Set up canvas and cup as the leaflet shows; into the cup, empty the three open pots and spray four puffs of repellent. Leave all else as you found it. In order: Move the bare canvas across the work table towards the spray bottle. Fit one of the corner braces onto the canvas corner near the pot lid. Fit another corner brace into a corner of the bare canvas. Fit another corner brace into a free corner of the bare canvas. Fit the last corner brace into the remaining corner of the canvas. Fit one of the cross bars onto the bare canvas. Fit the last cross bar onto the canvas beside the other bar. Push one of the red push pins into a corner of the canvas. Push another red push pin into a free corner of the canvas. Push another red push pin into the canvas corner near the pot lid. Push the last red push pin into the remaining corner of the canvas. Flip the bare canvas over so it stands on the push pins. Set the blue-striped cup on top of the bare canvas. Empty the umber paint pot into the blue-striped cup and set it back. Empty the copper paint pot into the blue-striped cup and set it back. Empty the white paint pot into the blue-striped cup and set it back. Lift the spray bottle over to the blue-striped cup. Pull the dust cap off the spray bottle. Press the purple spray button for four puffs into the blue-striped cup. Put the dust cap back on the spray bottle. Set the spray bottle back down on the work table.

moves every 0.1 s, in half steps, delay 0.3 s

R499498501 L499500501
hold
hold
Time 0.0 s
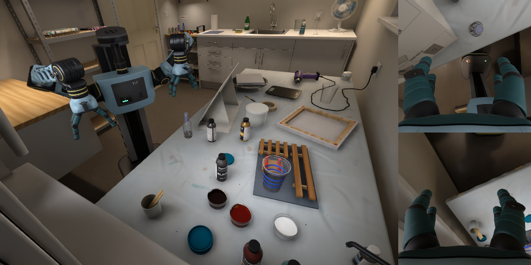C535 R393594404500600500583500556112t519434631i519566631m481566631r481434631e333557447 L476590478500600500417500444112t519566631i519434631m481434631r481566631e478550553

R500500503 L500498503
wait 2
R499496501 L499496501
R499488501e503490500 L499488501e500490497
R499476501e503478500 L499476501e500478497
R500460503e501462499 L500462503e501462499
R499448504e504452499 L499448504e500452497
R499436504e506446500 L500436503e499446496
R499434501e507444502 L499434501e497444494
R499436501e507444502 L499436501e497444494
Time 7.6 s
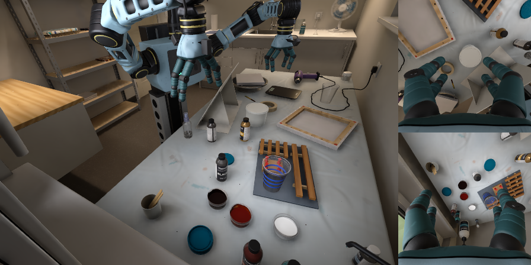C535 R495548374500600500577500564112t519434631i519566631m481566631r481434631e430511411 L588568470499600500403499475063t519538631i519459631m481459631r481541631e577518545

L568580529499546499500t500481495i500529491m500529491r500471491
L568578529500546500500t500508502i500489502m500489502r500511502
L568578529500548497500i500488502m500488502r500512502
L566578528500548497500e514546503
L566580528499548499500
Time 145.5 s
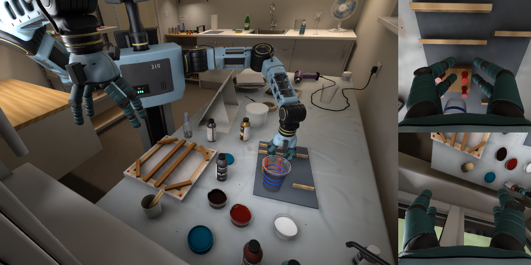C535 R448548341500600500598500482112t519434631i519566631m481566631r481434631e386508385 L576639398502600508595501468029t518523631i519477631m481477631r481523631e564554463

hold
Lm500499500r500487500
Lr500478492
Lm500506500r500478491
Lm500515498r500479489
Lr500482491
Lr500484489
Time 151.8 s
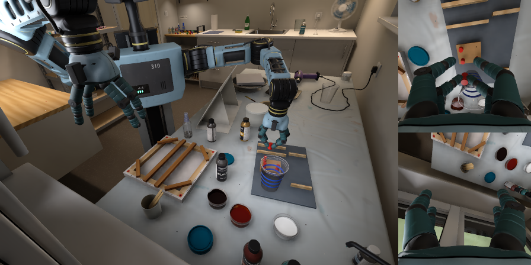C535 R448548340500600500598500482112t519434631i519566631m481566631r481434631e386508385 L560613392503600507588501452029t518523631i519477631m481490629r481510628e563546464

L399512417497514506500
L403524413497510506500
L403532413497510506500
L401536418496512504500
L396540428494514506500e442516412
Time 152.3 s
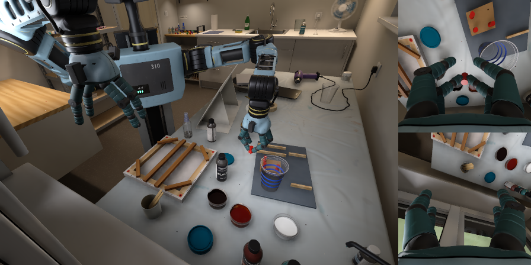C535 R448548340500600500598500482112t519434631i519566631m481566631r481434631e386508385 L539607378501600506578503437029t518523631i519477631m481490629r481510628e558541448

L392544446496524504500
L389548466496534504500
L384552484496542501500
L383552497496546501500
L381554504497548503500e450522454
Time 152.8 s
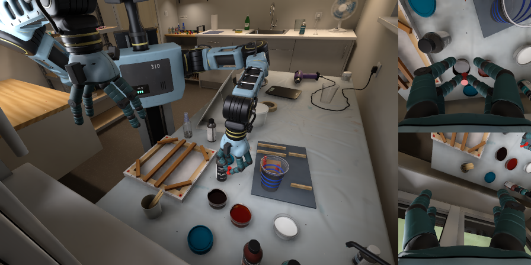C535 R448548340500600500598500482112t519434631i519566631m481566631r481434631e386507385 L518614362498600504571504430029t518523631i519477631m481490629r481510628e547544429

L383554508497546503500
L390550507497544503500
L404544507497538503500
L426532505499530501500
L449524505499520501500
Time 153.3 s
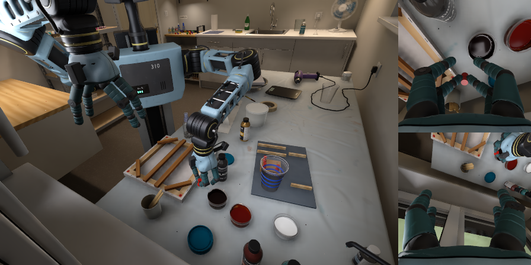C535 R447548340500600500598500482112t519434631i519566631m481566631r481434631e386507385 L494625360498600504545504411029t518523631i519477631m481490629r481510628e536549419

L470512504499512501500
hold
hold
hold
hold
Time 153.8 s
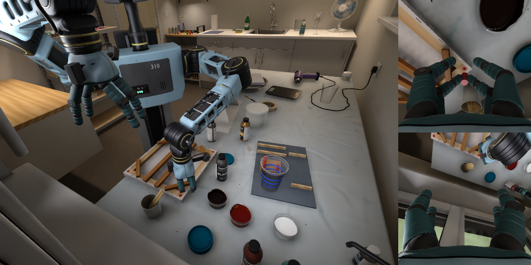C535 R447548340500600500598500482112t519434631i519566631m481566631r481434631e386507385 L479633361498600503526503404029t518523631i519477631m481490629r481510628e529553413

hold
hold
L501500501
L504500501
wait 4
L500508503
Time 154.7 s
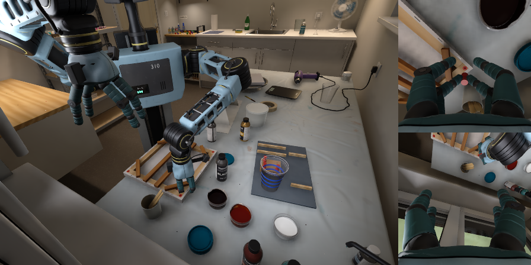C535 R447548340500600500598500482112t519434631i519566631m481566631r481434631e386507385 L479633361498600503525503403029t518523631i519477631m481490629r481510628e529553414

L499518504
L499524504
L500522503
L499518501
L499514501
L499512501e494504497
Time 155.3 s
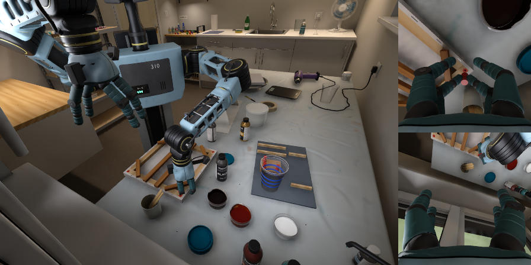C535 R447548340500600500598500482112t519434631i519566631m481566631r481434631e386507385 L479636361498600503525503403029t518523631i519477631m481490629r481510628e528555413

L501510501e494500497
L501508501
hold
hold
hold
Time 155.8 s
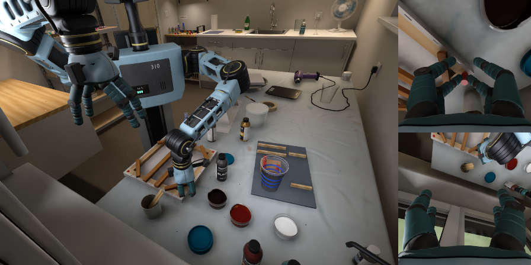C535 R447548340500600500598500482112t519434631i519566631m481566631r481434631e386508385 L479639361498600503525503403029t518523631i519477631m481490629r481510628e528556413

L500506503
L500512503
L500518503
L500522503
L500524503
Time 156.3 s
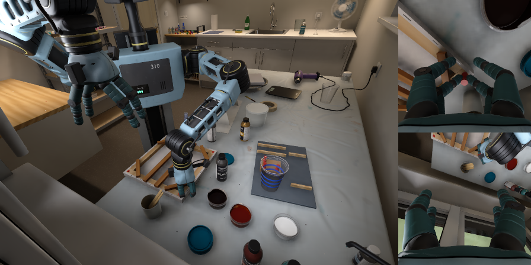C535 R447548340500600500598500482112t519434631i519566631m481566631r481434631e386508385 L479639361498600503525503403029t518523631i519477631m481490629r481510628e527556413

L500528503
hold
L500524503
hold
L500520503
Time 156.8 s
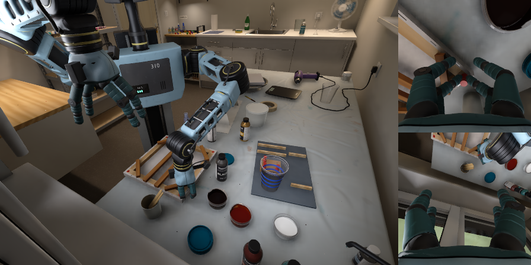C535 R447548341500600499598500482112t519434631i519566631m481566631r481434631e386508385 L479641361497600502525503403029t518523631i519477630m481489628r481509627e527557413

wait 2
L500510503
L500502503
L500492503
L500486503
L500484503
hold
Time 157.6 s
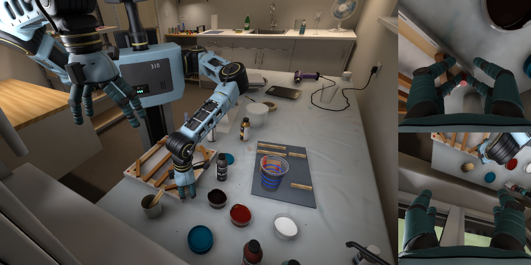C535 R447548341500600500598500482112t519434631i519566631m481566631r481434631e387508385 L479641361497600503525504403029t518523631i519477630m481489629r481509627e527558413

hold
hold
hold
Lm500503498r500498498
Lm500489499r500509498
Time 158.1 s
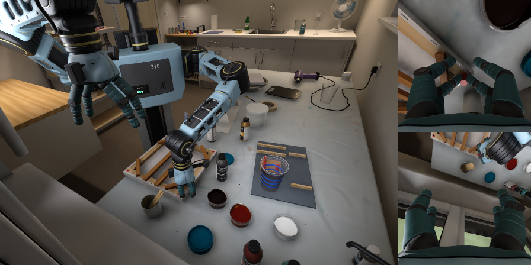C535 R447548340500600500598500482112t519434631i519566631m481566631r481434631e386508385 L479639361498600503525503403030t518523631i519477631m481489629r481509627e528556413

Lm500491497r500509497
Lm500491497r500509497
Lm500491500r500513500
Lm500495503r500507504
Lm500498504r500502504
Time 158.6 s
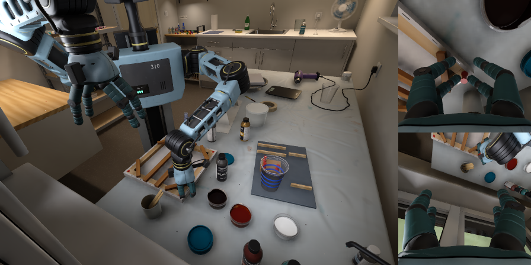C535 R447548340500600500598500482112t519434631i519566631m481566631r481434631e386507385 L479639361498600503525503403030t518523631i519477631m481483628r481515626e528556413

Lm500501503r500498504
L500500503r500498503
Lm500501501
hold
Lr500500501
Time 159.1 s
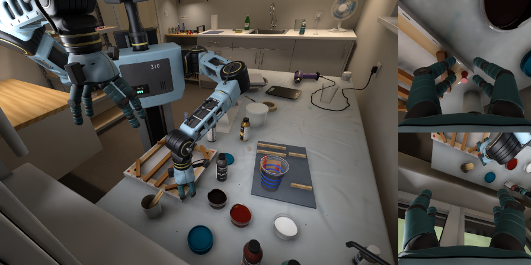C535 R447548340500600500598500482112t519434631i519566631m481566631r481434631e386508385 L479639361498600503525503403030t518523631i519477631m481476630r481523628e528556413

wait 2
L500476503t500497500i500506499m500506499r500495499
L503452503t500484494i500525490m500525490r500475490
L516420504500496500500t500494499i500509498m500509498r500490498e520458512
L534404509500490497500t500481493i500527487m500527487r500472487e527444519
L565406515500478494500t500507504i500489505m500489505r500511505
L592422522500468492500i500488505m500488505
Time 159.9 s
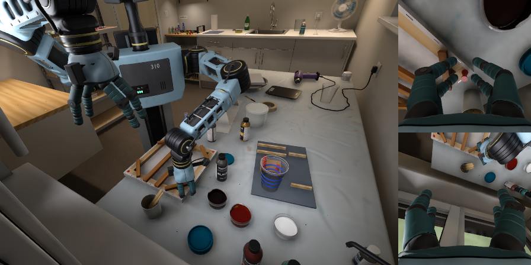C535 R447548340500600500598500482112t519434631i519566631m481566631r481434631e386508385 L479636361498600503525503403019t518519630i519483629m481483630r481517630e528555413

L613438527500460489500
L624448530500458489500
L628456531502458487500e559470563
L628460534502456487500e553474563
L625472540503456489500r500501500e547482560
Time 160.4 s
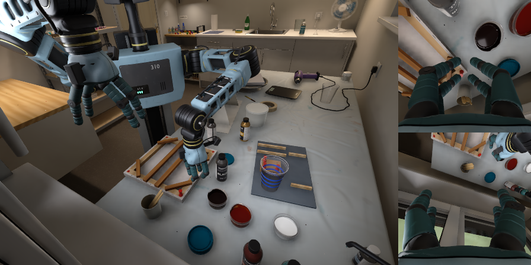C535 R447548340500600500598500482112t519434631i519566631m481566631r481434631e386508385 L492619364501600502540501408018t518518631i519484630m481484630r481516631e538545421

L621486547507454490500e545494560
L617502554510452493500e540504556
L614514559513452496500e538510556
L612524564513452496500
L611528565514452497500
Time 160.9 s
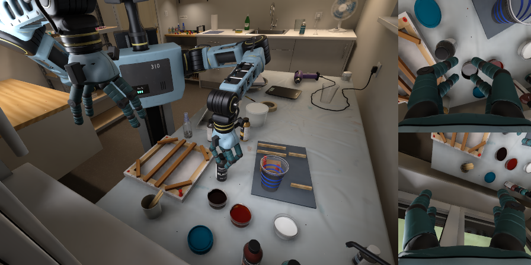C535 R447548340500600500598500482112t519434631i519566631m481566631r481434631e386508385 L518612371508600504566498425022t518519631i519481631m481481631r481519631e550540434

L611530562514452497500
L611534557511454497500
L613540547501464499500e521522544
L613548535493478498500e518522541
L606550523487490501500e515524538
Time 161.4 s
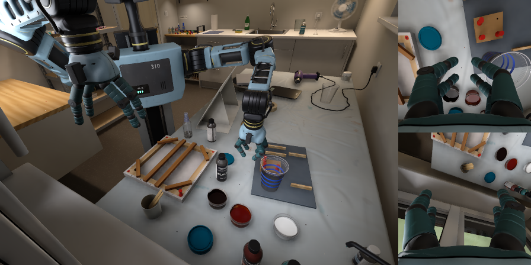C535 R448548341500600500598500482112t519434631i519566631m481566631r481434631e386508385 L542616383506599515588502452022t518519631i519481631m481481631r481519631e558543446

L592548514484496501500e511522531
L571538507486498500500
L551530503490500498500
L528516500493500498500
hold
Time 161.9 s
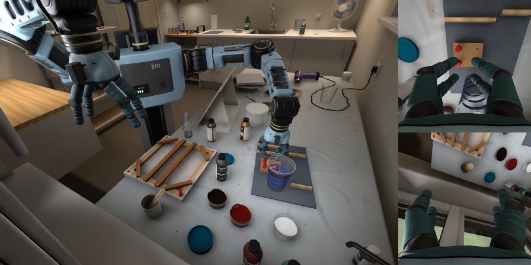C535 R448548341500600500598500482112t519434631i519566631m481566631r481434631e386507385 L565626389502599513595502467022t518519632i519481631m481481631r481519631e562548456

hold
hold
hold
hold
hold
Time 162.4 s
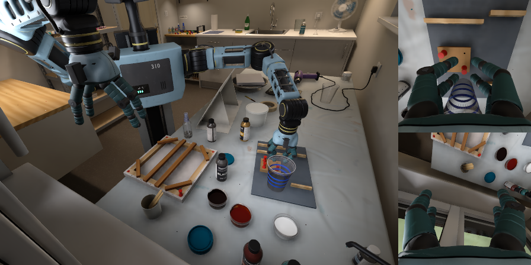C535 R448548341500600500598500482112t519434631i519566631m481566631r481434631e386508385 L572630389502600508595501468022t518519631i519481631m481481631r481519631e562550457

L494496500
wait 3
L497522500
L496546499
L496554499
L496544499
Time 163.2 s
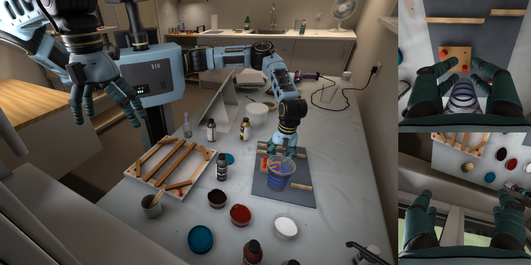C535 R448548341500600500598500482112t519434631i519566631m481566631r481434631e386507385 L571630389502600508595500468022t518519631i519481631m481481631r481519631e562550457

L497526500
L499516501
hold
hold
hold
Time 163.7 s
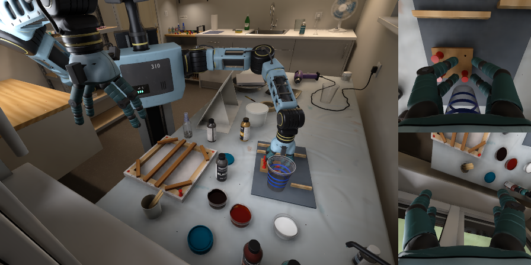C535 R448548340500600500598500482112t519434631i519566631m481566631r481434631e386507385 L571639389502600508595501468022t518519631i519481631m481481631r481519631e562553455

hold
Lm500517495r500482495
Lm500522491r500478491
Lm500522490r500478490
Lm500521489r500479489
Lm500521489r500479489
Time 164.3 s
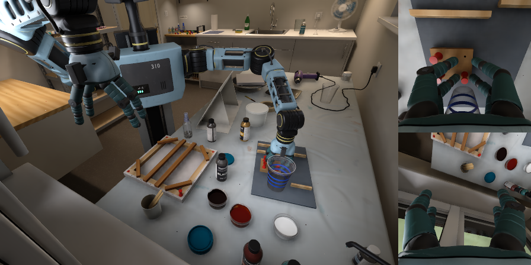C535 R448548341500600500598500482112t519434631i519566631m481566631r481434631e386507385 L571639389502600508595500468022t518519631i519481631m481487630r481513630e562553454

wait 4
L499490501
L499480501
L497458500
L496438501
L494416506e503468520
L493402513
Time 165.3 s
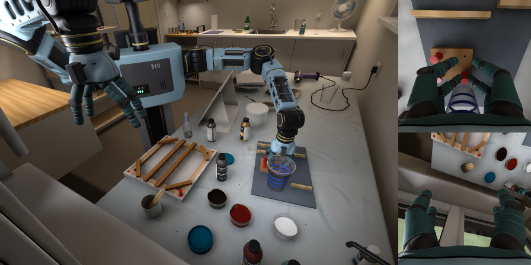C535 R448548340500600500598500482112t519434631i519566631m481566631r481434631e386507385 L571638389502600508595500468022t518519631i519481631m481490629r481510629e562553455

L487398524
L480402534
L473422546
L470444552
L471464548
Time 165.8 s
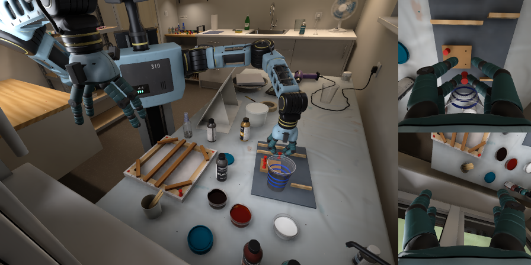C535 R448548340500600500598500482112t519434631i519566631m481566631r481434631e386507385 L570620391503600508595500468022t518519631i519481631m481490629r481510629e563547463

L478478538
L486488522
hold
hold
hold
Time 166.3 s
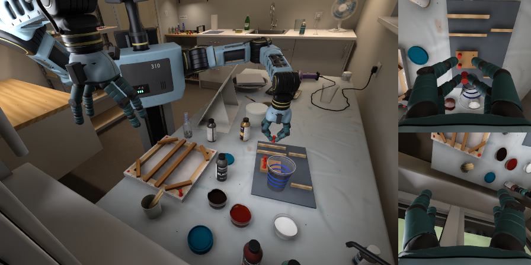C535 R448548341500600500598500482112t519434631i519566631m481566631r481434631e386508385 L565611399503600507595500468022t518519631i519481631m481490629r481510629e564547471

L497498503 B499499500
B492494501
B481485502
B470476502
B467473502
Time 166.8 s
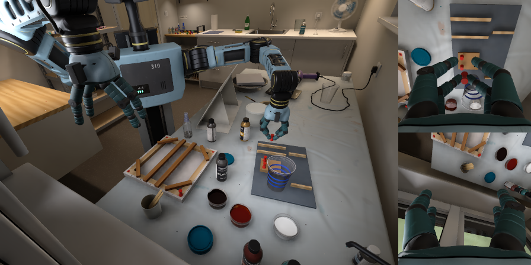C535 R448548341499600500598500482112t519434631i519566631m481566631r481434631e386508385 L564610401502600508595501468022t518519631i519481631m481490629r481510629e564547472

B473478502
B486489501
hold
hold
hold
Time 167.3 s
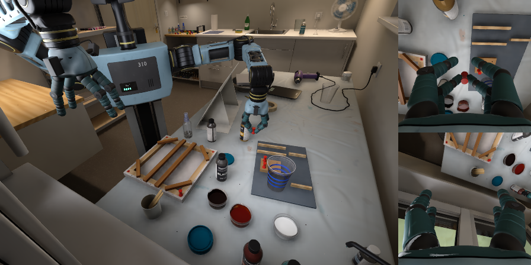C535 R431547351501600499598499482112t519434631i519566631m481566631r481434631e372507393 L548608412503600508595499468022t518519631i519481631m481490629r481510629e550548482

hold
hold
hold
hold
hold
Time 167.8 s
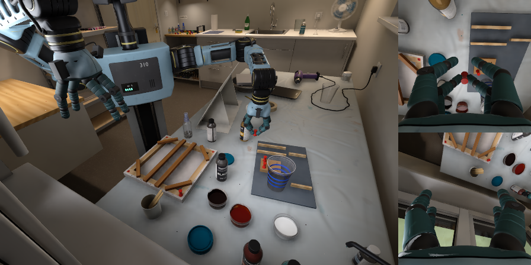C535 R434548350499600500598500482112t519434631i519566631m481566631r481434631e372508394 L551610411502600508595501468022t518519632i519481631m481490629r481510629e549548483

hold
hold
hold
L476500504500502500500
L452506508
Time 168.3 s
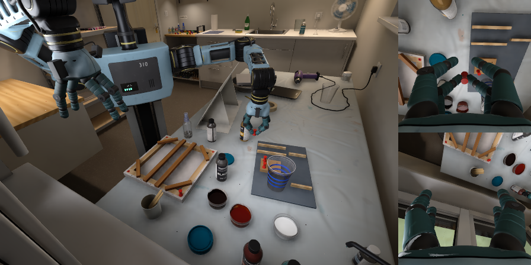C535 R434548350499600500598500482112t519434631i519566631m481566631r481434631e372508394 L550610411502600508595501468022t518519632i519481631m481490629r481510629e549548483

L416510512500504500500
L388512514500506500500
L370514515500508500500
L363516517499508501500
L361520512e496486459
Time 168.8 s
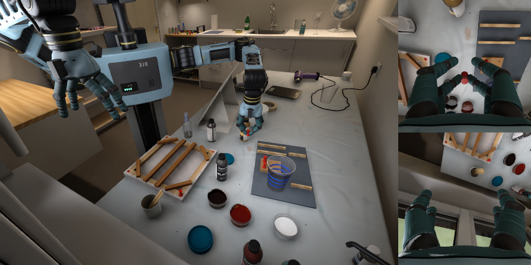C535 R434548350500600500598500482112t519434631i519566631m481566631r481434631e372508394 L542611412503600508594500467022t518519631i519481631m481490629r481510629e549548483

L363522505500500503500
L363524497500494503500
L364526490500490503500
L363528486499488501500
L363530483499488501500e462488384
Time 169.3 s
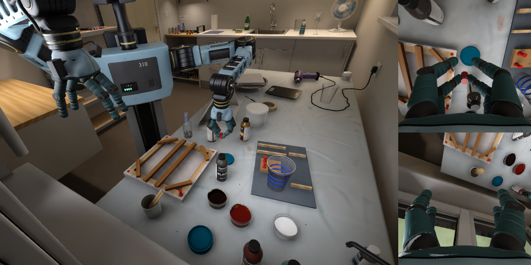C535 R434548350500600500598500482112t519434631i519566631m481566631r481434631e372508394 L515615414503600507593500464022t518519631i519481631m481490629r481510629e549546478

L364530481499486501500e451490381
L364530481500486503500
L364530481500486503500
L364530481500486503500
L364530481499486501500
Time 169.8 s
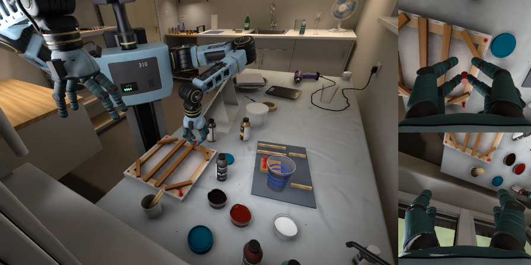C535 R434548350500600500598500482112t519434631i519566631m481566631r481434631e372508394 L487621411503600507596499472022t518519631i519481631m481490629r481510629e543543456

L364530481499486501500e408518403
L364528481499488501500e398524410
L364526481497486503500e396522422
L364522479497478503500e392526432
L366518477497468503500e392530444
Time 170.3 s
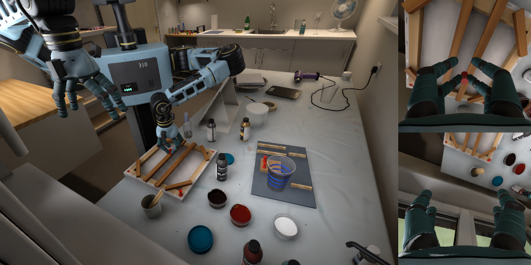C535 R434548350500600500598500482112t519434631i519566631m481566631r481434631e372508394 L460628407502600508598499481022t518519631i519481631m481490629r481510629e526546433

L369512474499460501500e390526453
L372508474499456501500e392524463
L383504475497456503500
L397502478497460503500
L421500482497468503500
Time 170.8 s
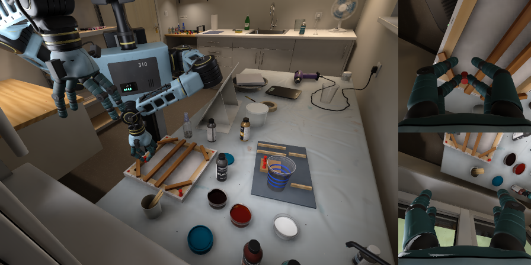C535 R433548350500600500598500482112t519434631i519566631m481566631r481434631e372507394 L433632402501600508600499500022t518519631i519481631m481490629r481510629e504551419

L444500488499478501500
L468500493
L484500498499494501500
hold
hold
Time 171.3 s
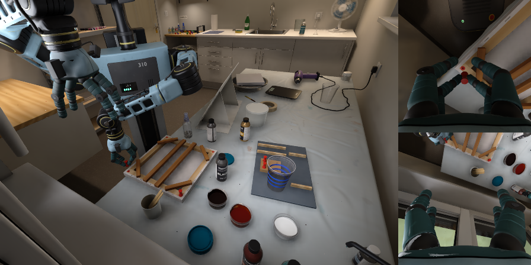C535 R433548350500600500598500482112t519434631i519566631m481566631r481434631e372507394 L414633398499600507597500524022t518519631i519481631m481490629r481510629e486555415

hold
hold
hold
L503500503
L506500503
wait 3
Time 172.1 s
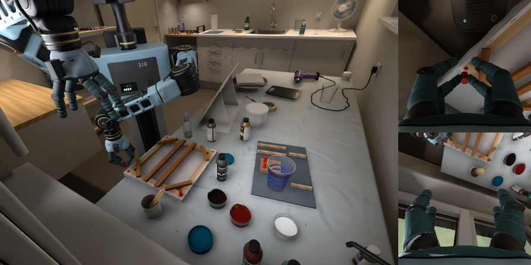C535 R433548350500600500598500482112t519434631i519566631m481566631r481434631e372507394 L413633398498600507597500525022t518519631i519481631m481490629r481510629e484555415

hold
L501508501
L504518501
L504524501
L503524503
L503520503
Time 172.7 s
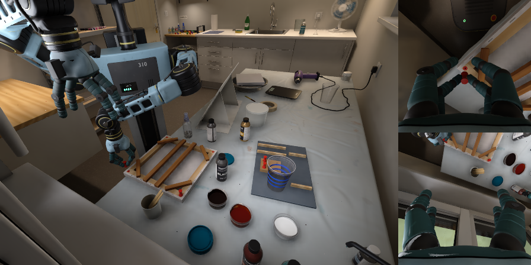C535 R433548350500600500598500482112t519434631i519566631m481566631r481434631e372507394 L414633398498600507597500525022t518519631i519481631m481490629r481510629e485555415

L501516501
L501512501
L500510503
hold
hold
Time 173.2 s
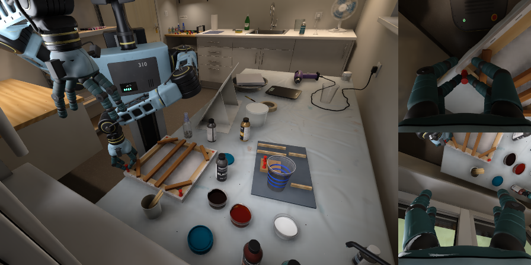C535 R433548350500600500598500482112t519434631i519566631m481566631r481434631e372507394 L414638398498600507597500525022t518519631i519481631m481490629r481510629e485558415

L501504501
hold
hold
L500508503
L500514503
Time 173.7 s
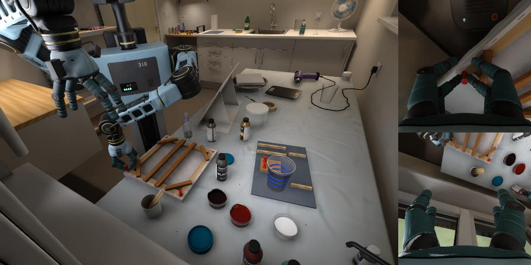C535 R433548350500600500598500482112t519434631i519566631m481566631r481434631e372507394 L414639398498600506597500525022t518519632i519481631m481490629r481510629e484559415

L500518503
L501522501e494506500
L501526501500500500500
L501530501
hold
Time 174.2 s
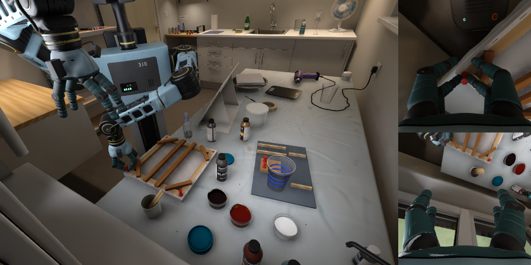C535 R433548350500600500598500482112t519434631i519566631m481566631r481434631e372507394 L414639398498600506597500525022t518519631i519481631m481490629r481510629e484559415

hold
hold
hold
L500510503
L500500503
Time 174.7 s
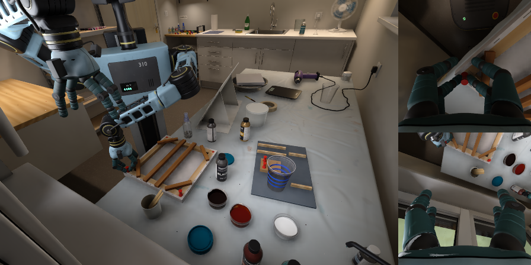C535 R434548350500600499598500482112t519434631i519566631m481566631r481434631e372508394 L414641398499600506597500525022t518519631i519481631m481490628r481510628e483559415

L500492503
L501484504
L501484504
hold
hold
hold
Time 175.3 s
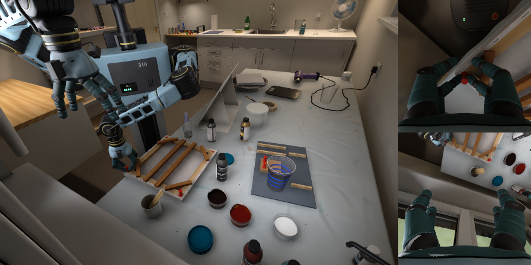C535 R433548349500600500598500482112t519434631i519566631m481566631r481434631e372508394 L414640398498600506597500525022t518520632i519481631m481490629r481510629e484559415

hold
Lm500502497r500497497
Lm500489498r500510498
Lm500491497
Lm500491497r500509497
Lm500489500r500511500
